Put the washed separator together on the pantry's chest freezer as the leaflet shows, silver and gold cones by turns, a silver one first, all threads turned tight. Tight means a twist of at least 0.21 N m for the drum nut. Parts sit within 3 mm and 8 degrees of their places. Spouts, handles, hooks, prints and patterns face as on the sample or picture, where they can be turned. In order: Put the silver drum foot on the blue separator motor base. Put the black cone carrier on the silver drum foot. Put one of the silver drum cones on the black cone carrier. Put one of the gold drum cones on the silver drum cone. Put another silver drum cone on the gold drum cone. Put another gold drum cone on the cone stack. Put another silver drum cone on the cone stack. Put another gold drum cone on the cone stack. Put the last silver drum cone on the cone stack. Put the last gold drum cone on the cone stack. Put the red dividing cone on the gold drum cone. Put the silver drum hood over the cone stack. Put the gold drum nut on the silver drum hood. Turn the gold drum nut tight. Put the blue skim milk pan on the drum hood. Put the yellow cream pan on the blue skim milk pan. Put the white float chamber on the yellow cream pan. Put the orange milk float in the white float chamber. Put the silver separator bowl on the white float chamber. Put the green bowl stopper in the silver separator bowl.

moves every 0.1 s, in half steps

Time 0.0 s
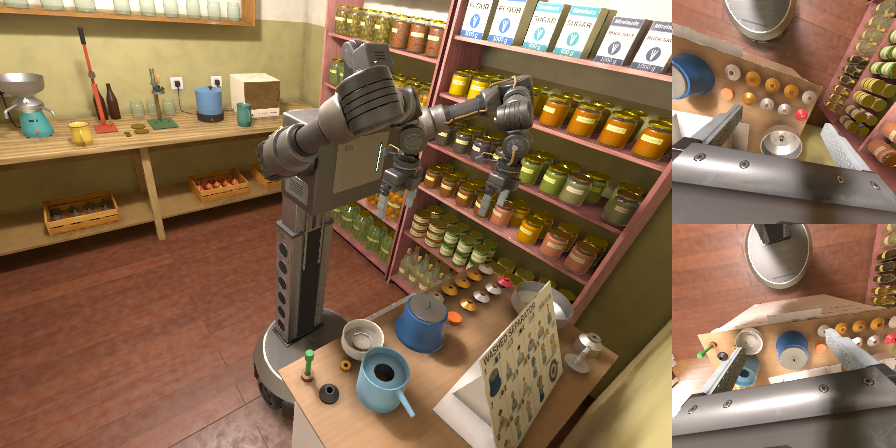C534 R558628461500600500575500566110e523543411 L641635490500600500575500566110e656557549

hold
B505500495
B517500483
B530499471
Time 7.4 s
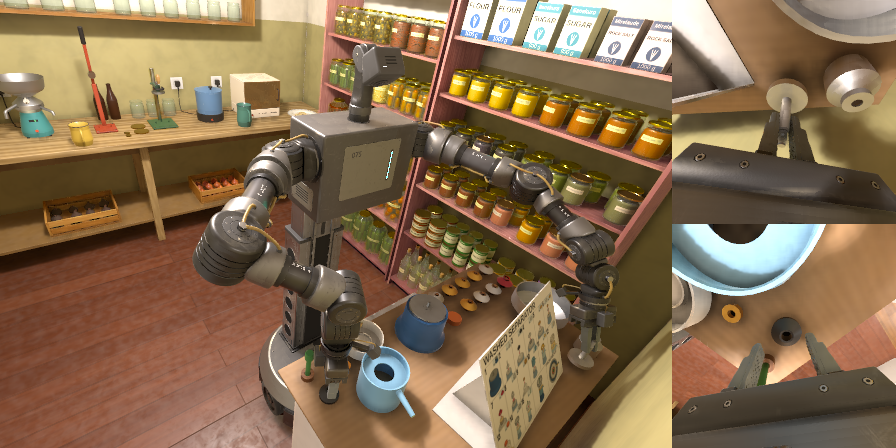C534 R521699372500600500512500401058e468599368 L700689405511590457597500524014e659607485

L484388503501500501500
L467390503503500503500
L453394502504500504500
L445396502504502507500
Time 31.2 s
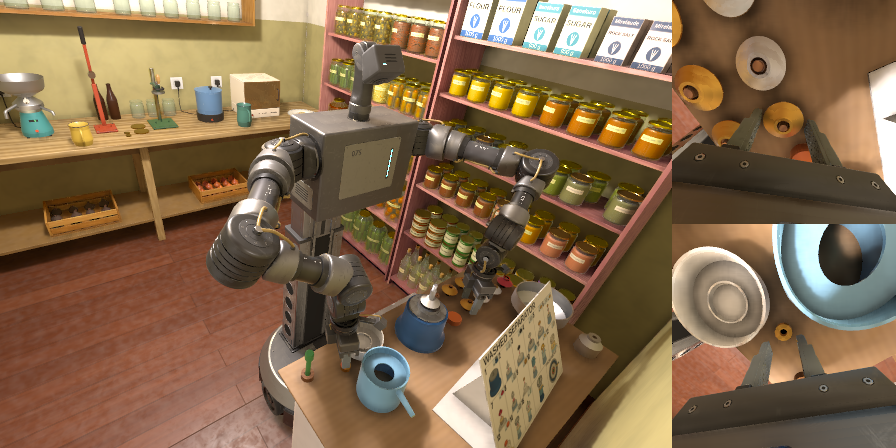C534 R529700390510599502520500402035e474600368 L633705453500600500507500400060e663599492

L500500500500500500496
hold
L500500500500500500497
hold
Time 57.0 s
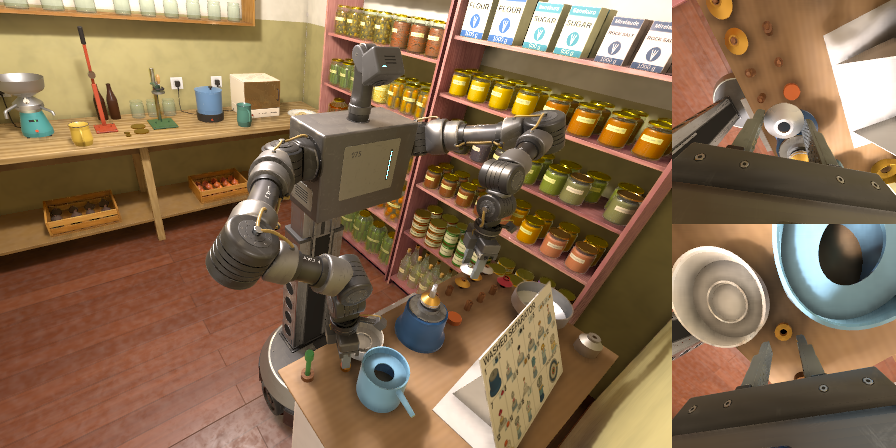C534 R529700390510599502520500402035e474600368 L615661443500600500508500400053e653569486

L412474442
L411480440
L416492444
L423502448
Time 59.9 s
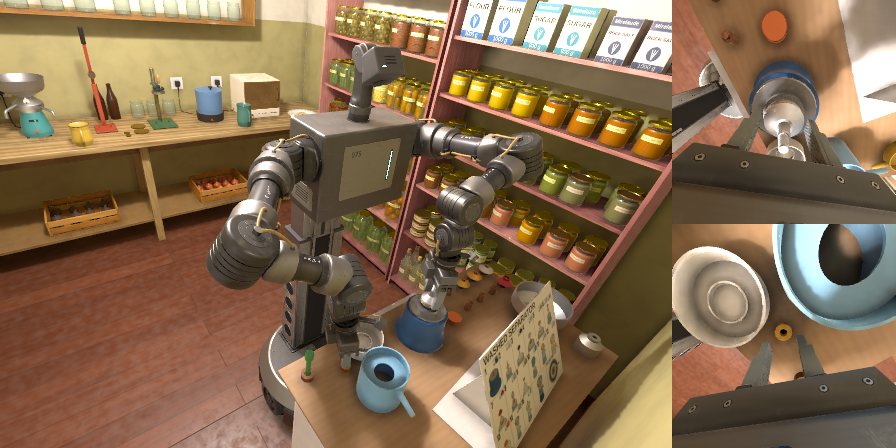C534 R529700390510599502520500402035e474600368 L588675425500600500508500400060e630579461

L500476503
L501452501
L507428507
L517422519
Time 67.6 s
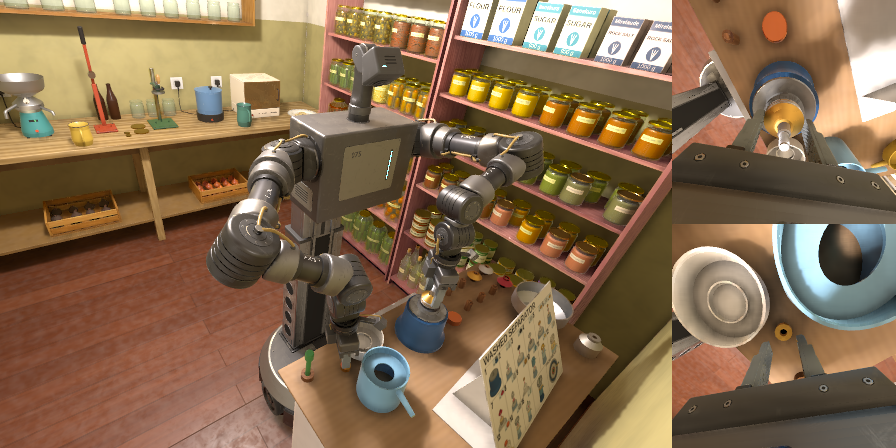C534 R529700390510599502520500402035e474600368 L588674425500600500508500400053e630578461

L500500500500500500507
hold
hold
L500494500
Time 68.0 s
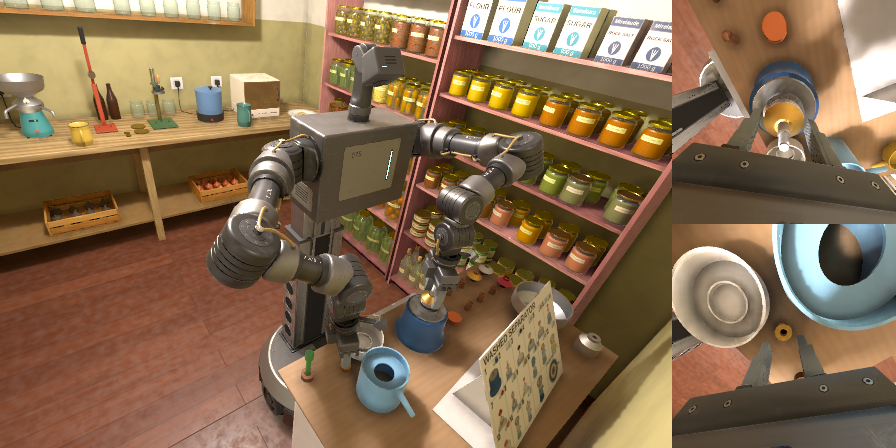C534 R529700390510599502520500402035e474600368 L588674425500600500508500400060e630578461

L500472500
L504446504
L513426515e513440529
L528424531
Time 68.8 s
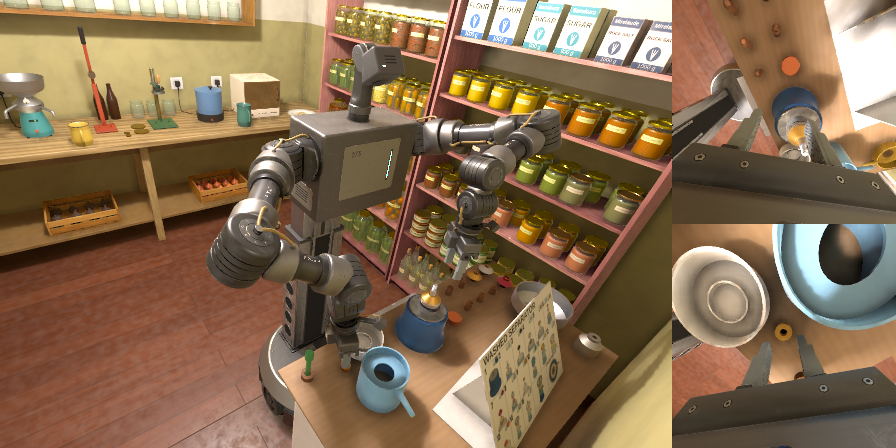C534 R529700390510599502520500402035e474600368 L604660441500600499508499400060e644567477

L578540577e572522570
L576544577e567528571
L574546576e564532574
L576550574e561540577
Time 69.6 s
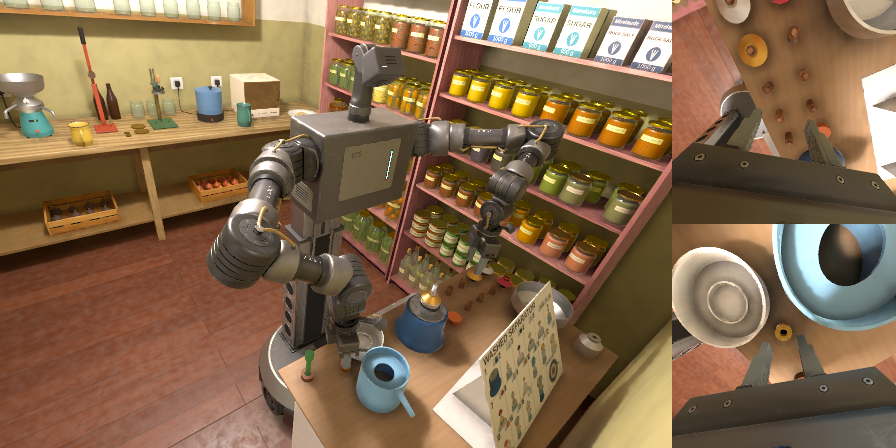C534 R529700390510599502520500402035e474600368 L636680472500600500508500400060e670581511

L573550574
L576550574e526536600
L577548576e519540604
L576544574e514546611
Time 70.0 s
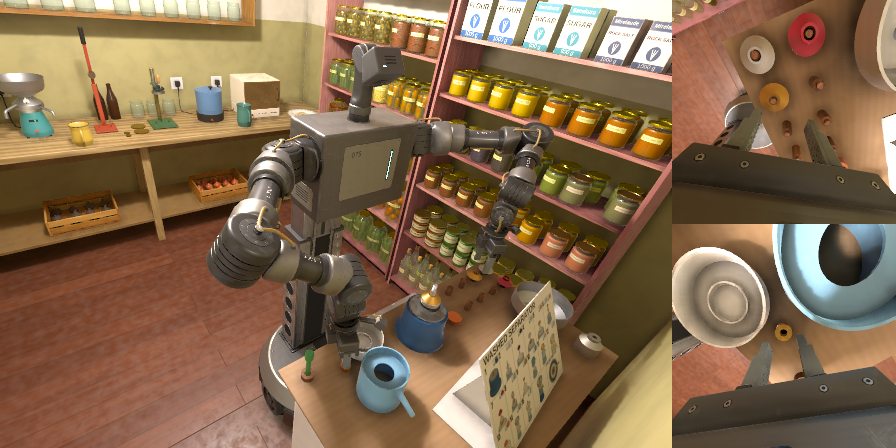C534 R529700390510599502520500402035e474600368 L651690488500600500508500400060e676590532

L576538574
L567530568
L550520552
L534510534
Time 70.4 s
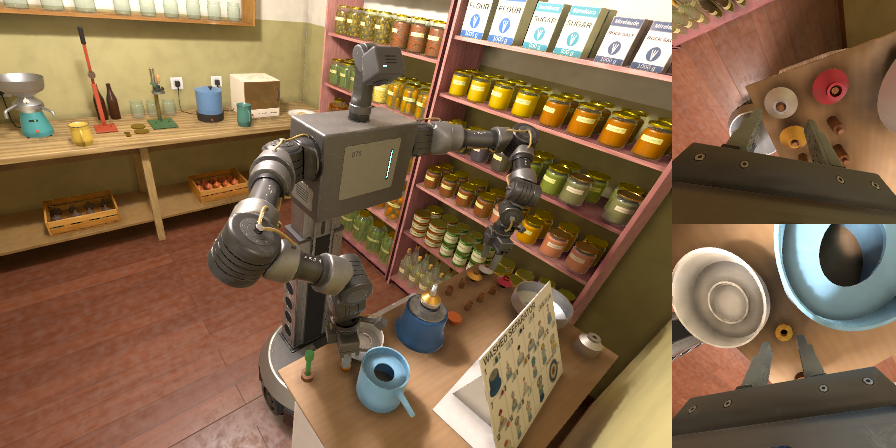C534 R530700391510599502520500402035e474600368 L664696500500600500508500400060e676597551

L516502515
hold
hold
L500500500
hold
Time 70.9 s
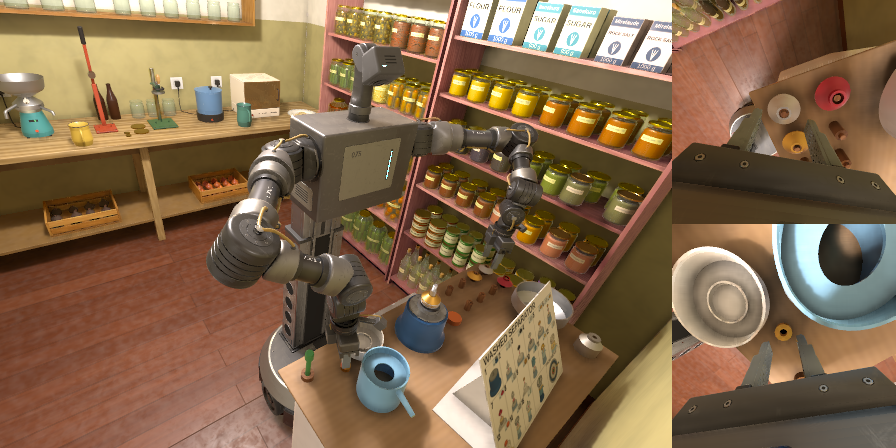C534 R529700390510599502520500402035e474600368 L665696501500600500508500400060e676597553

L500516500
L501536499e503526494
L501546499e499534493
L501542499
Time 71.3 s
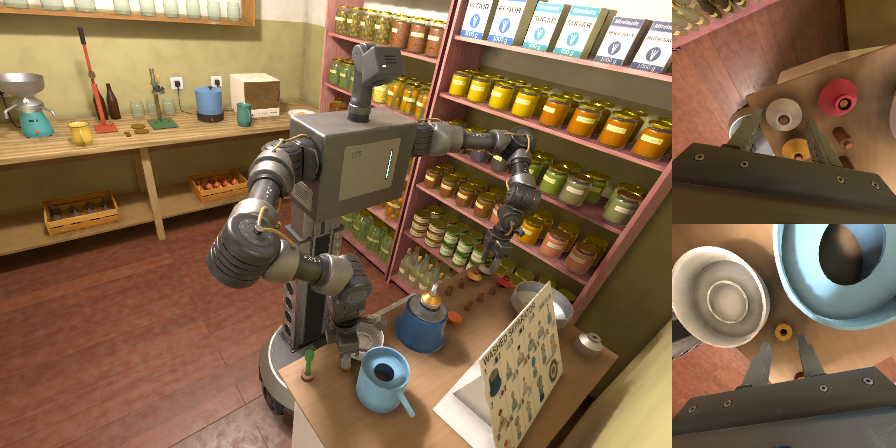C534 R529700390510599502520500402035e474600368 L666702501500600500508500400060e676601552

L500526500
hold
hold
L499500501500500500497
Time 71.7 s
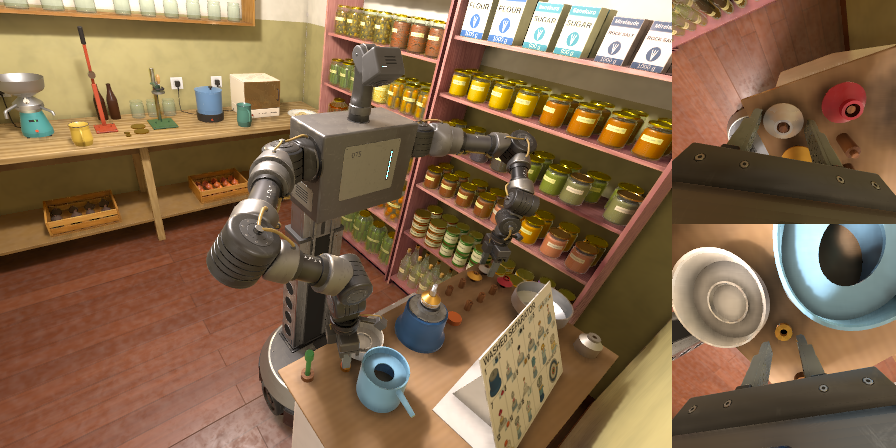C534 R529700390510599502520500402035e474600368 L666705501500600500508500400060e676603552

L500502500500500500496
hold
L500500500500500500497
hold
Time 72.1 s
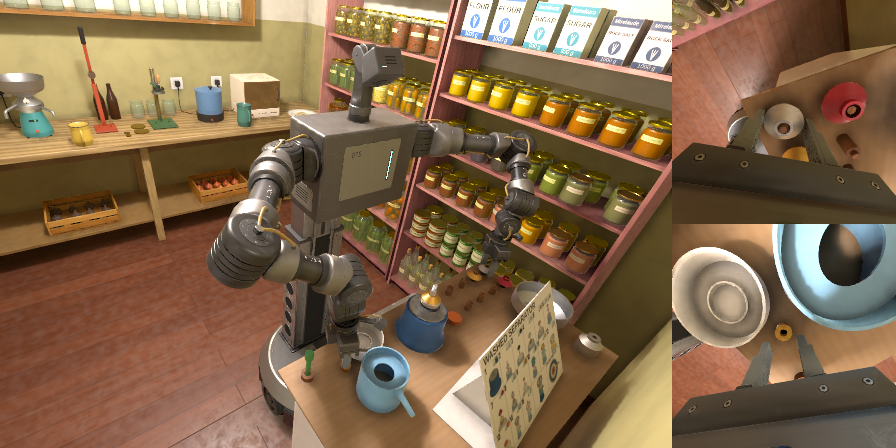C534 R529700390510599502520500402035e474600368 L666706501500600500508500400053e676603552

L500498500500500500497
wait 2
L500500500500500500496
L499482501500500500508
L497456500
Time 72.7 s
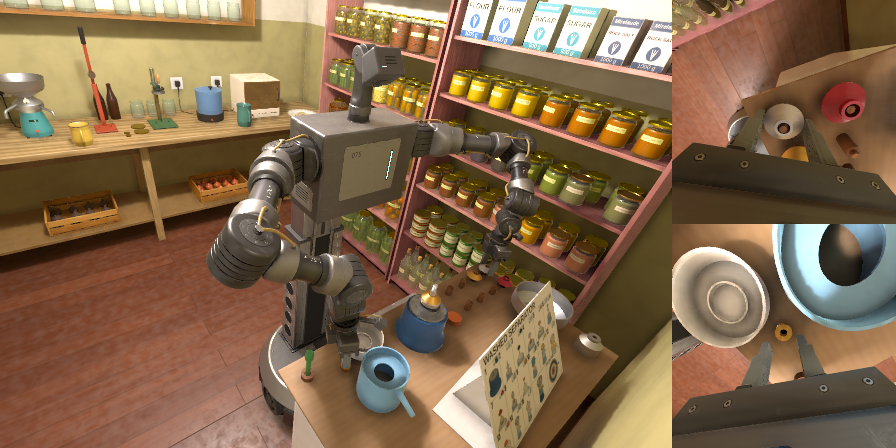C534 R529700390510599502520500402035e474600368 L666705501500600500508500400052e676603552

L486436488
L470426470
L451426452
L441430440e502458428
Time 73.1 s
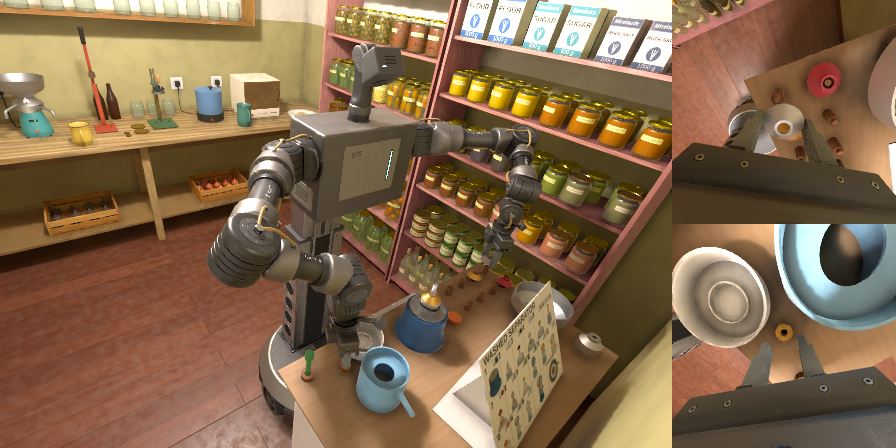C534 R529700391510599502520500402035e474600368 L660690496500600500508499400053e676597549

L433436432e501454415
L430440429e493442403
L428444430e485434400
L427446431
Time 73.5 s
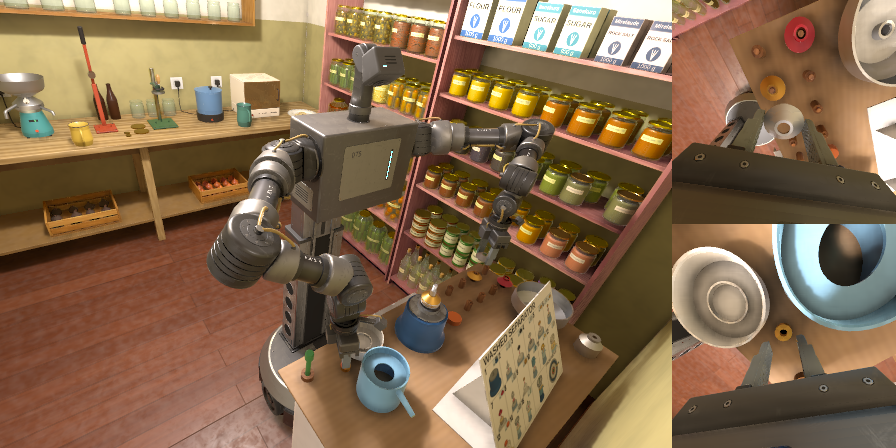C534 R529700390510599502520500402035e474600368 L646678482500600500508500400053e675585529

L426450430
L424454426
L424456426
L423458424e454462404
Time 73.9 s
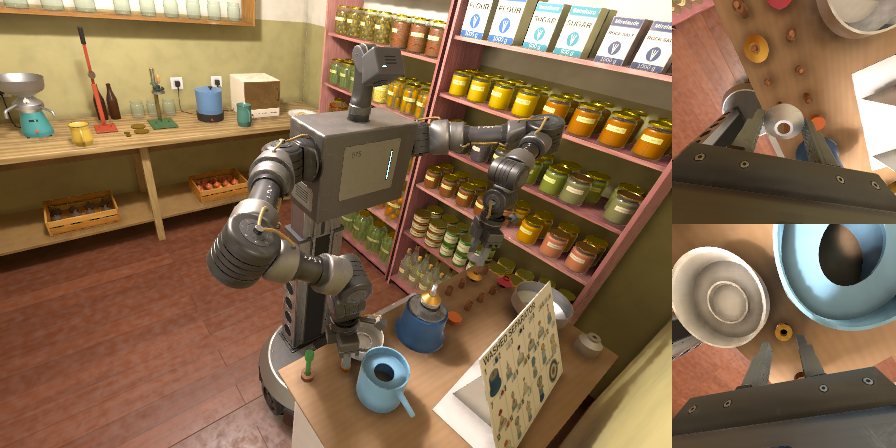C534 R529700390510599502520500402035e474600368 L631668467500600500508500400053e668576509

L423462424e446462408
L422466423e441466411
L422470423
L422472423
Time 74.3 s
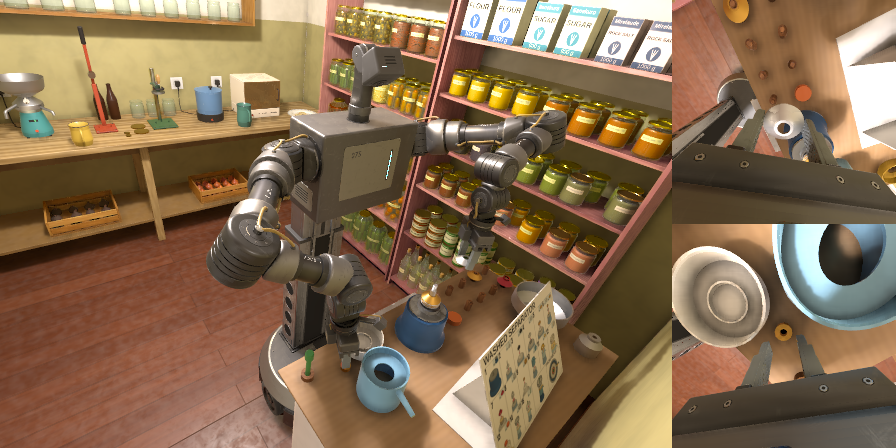C534 R529700390510599502520500402035e474600368 L614660451500600500508500400053e656569490

L422480423e427480420
L420484421e416468425
L422492423e414476429
L424500426e420494435
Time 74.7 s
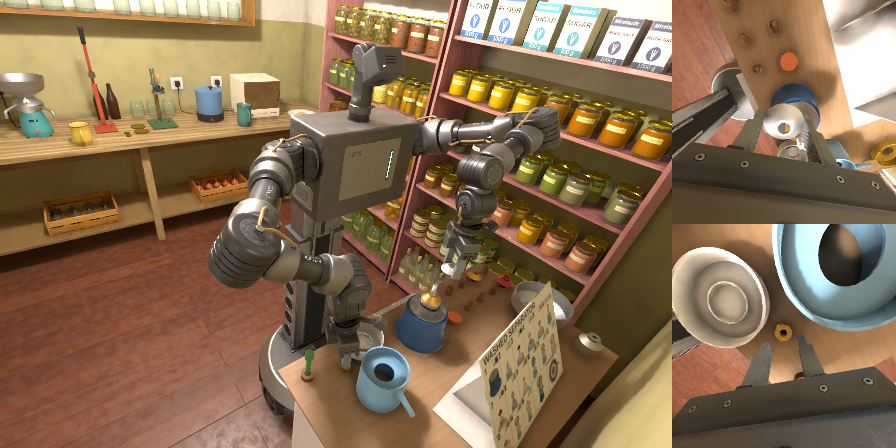C534 R529700390510599502520500402035e474600368 L598657435500600500508500400053e639564474

L439508442
L458512460
L477508478
hold
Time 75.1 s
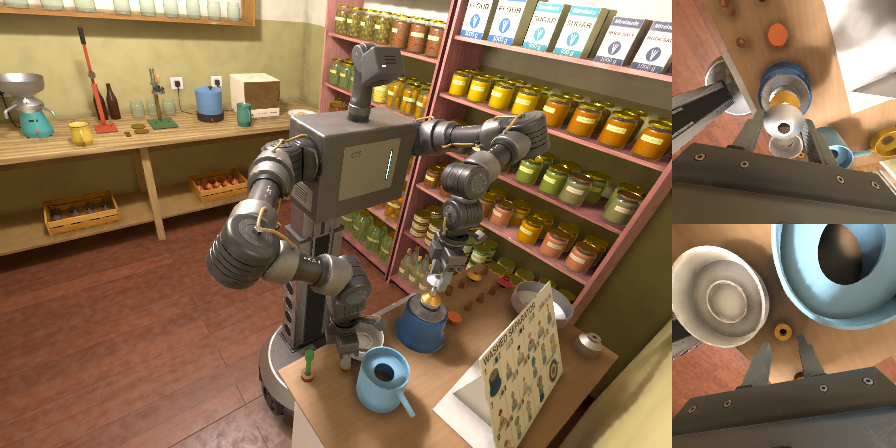C534 R529700390510599502520500402035e474600368 L588659425500600500508500400053e629566465

hold
hold
hold
L501506499
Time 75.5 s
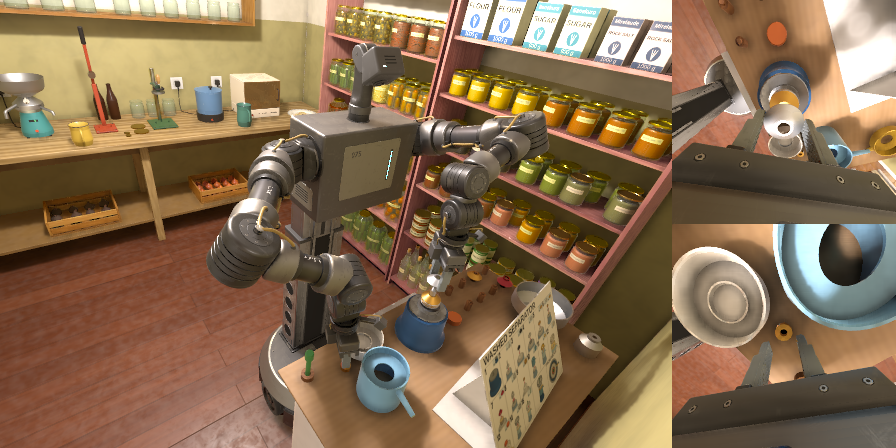C534 R529700390510599502520500402035e474600368 L588659425500600500508500400053e629566465

L503514500
L501524501
L501534501
L500546500
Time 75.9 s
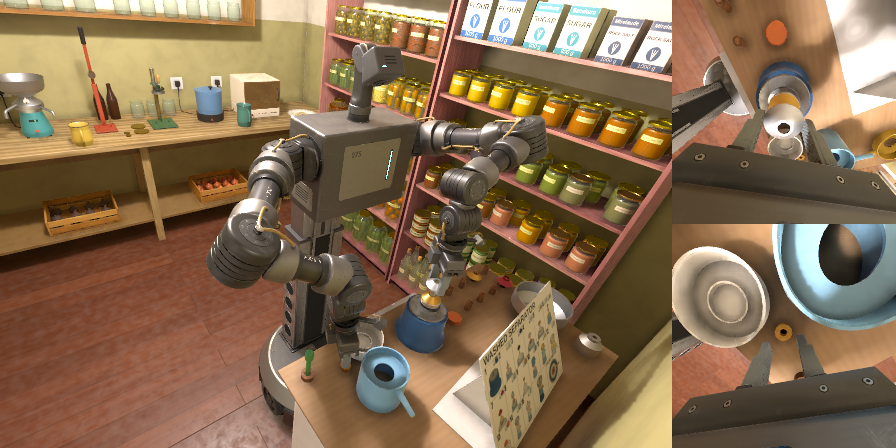C534 R529700390510599502520500402035e474600368 L588664425500600500508500400053e629570464

L500552500
L500546500
L500532500
L500516500
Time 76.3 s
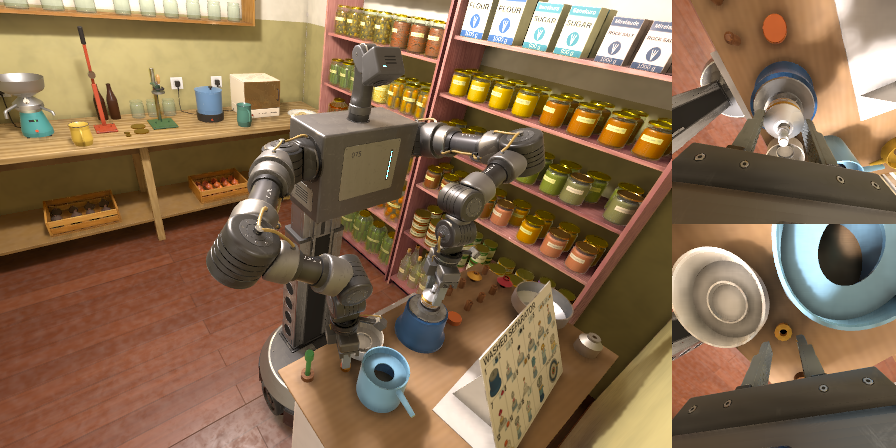C534 R529700390510599502520500402035e474600368 L588672425500600500508500400053e630577462

hold
hold
hold
L500500500500500500510
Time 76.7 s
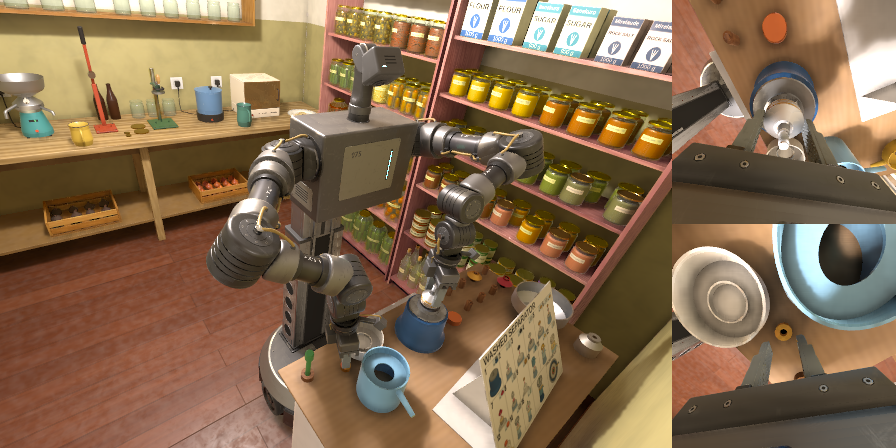C534 R529700390510599502520500402035e474600368 L588673425500600500508500400053e629577462

L500500500500500500507
hold
hold
L501488501
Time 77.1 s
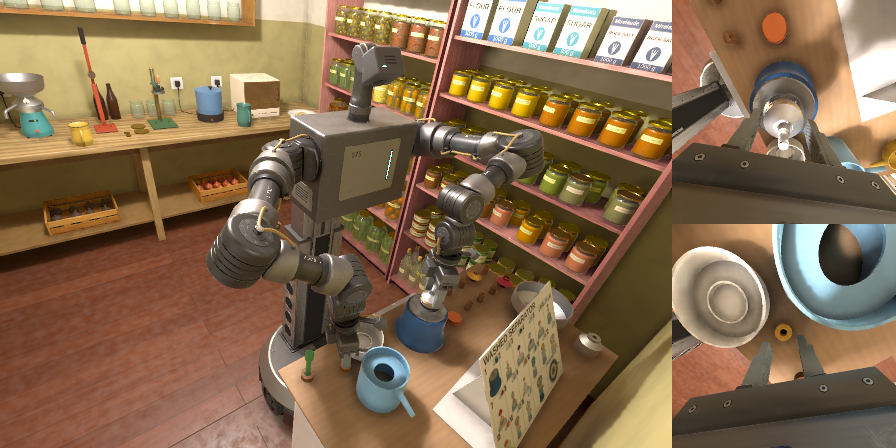C534 R529700390510599502520500402035e474600368 L588673425500600500508500400060e629577462

L501466501
L505440506e503452519
L512422516e511440530
L530430533e529444544
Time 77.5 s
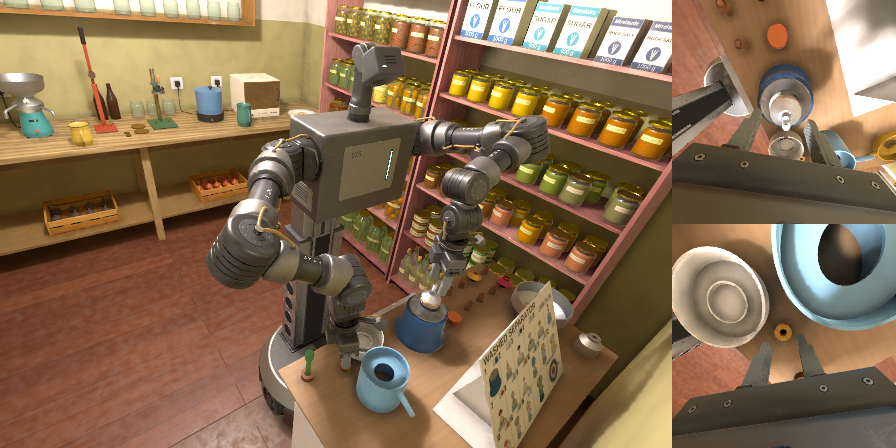C534 R529700390510599502520500402035e474600368 L590661427500600500508500400060e631569465

L553460555
L567496571
L574524576
L574542576
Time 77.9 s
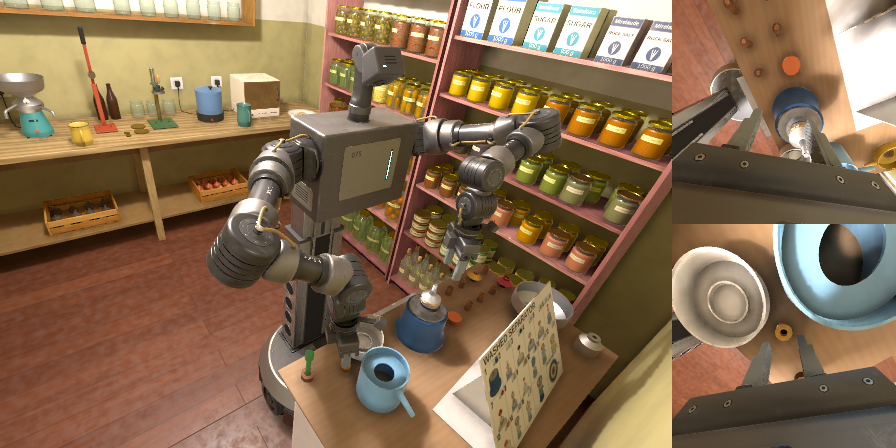C534 R529700390510599502520500402035e474600368 L604661441500600500508500400060e644566477

L571550576
L569554573e562532560
L567556571
L567556571
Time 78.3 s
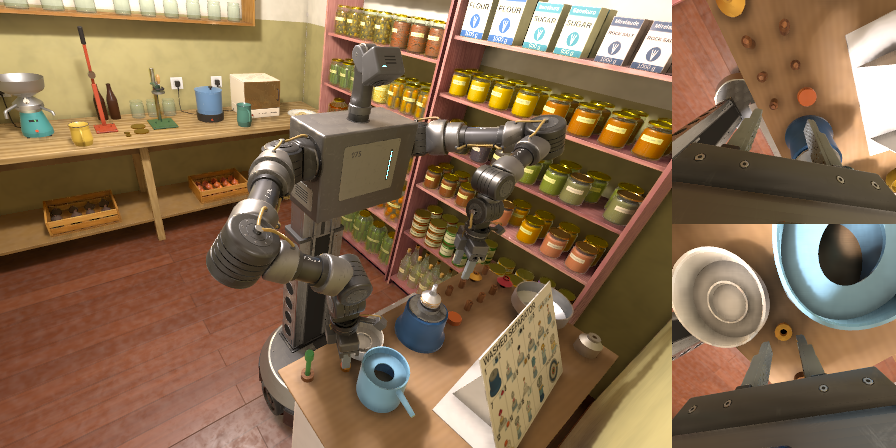C534 R529700390510599502520500402035e474600368 L618672456500600500508500400060e658573490

L569558573
L567560571
L567560571
L569556573e542542588
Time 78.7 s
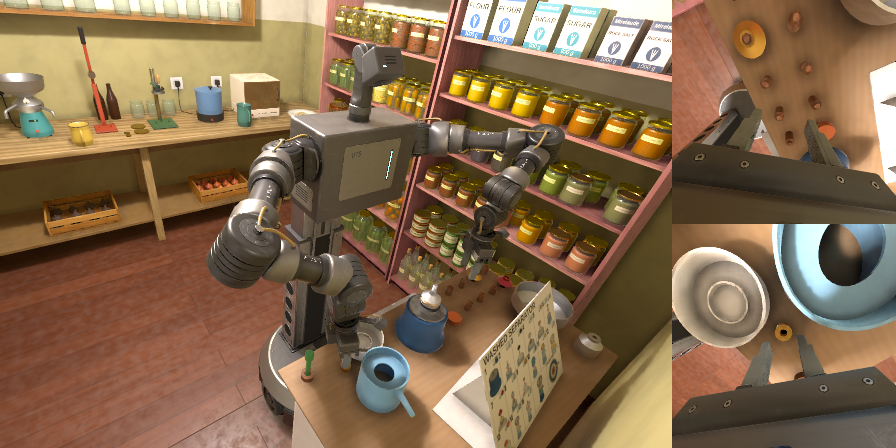C534 R529700390510599502520500402035e474600368 L632685471500600500508500400060e669584506

L569554573e535538589
L566548570e531546596
L566542570e527550608
L559534562
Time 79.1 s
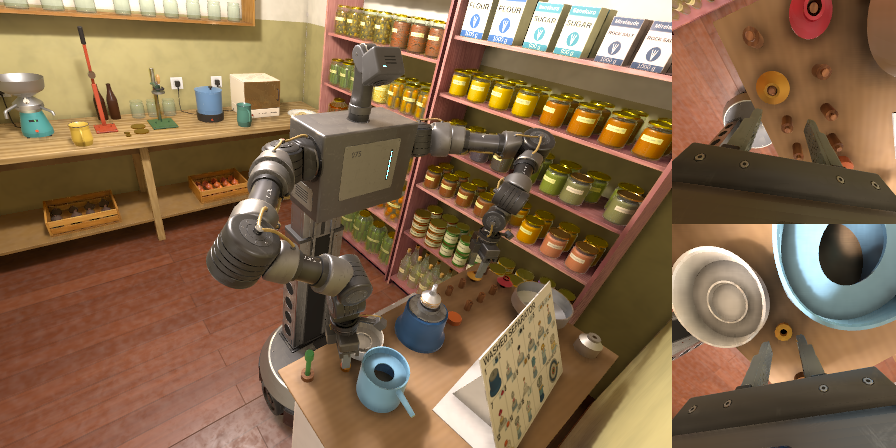C534 R529700390510599502520500402035e474600368 L646694486500600500508500400060e676593526

L544520546
L526510525
L509502510
hold
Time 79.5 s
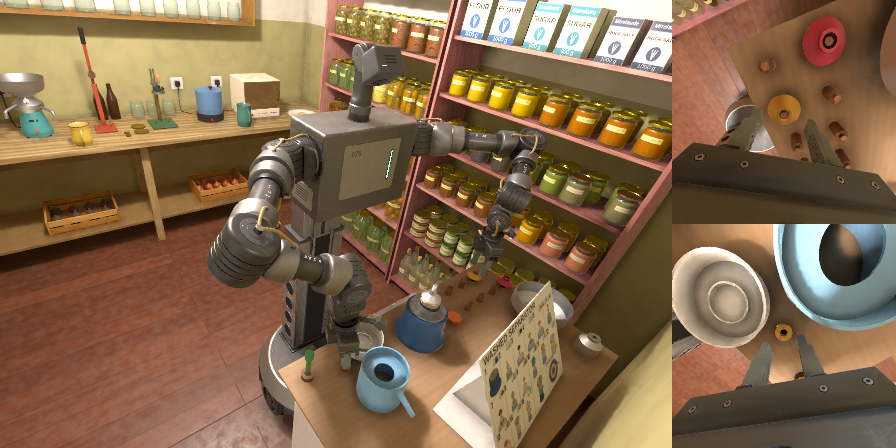C534 R529700390510599502520500402035e474600368 L651696491500600500508500400060e677596536

hold
hold
L501522499
L501542499
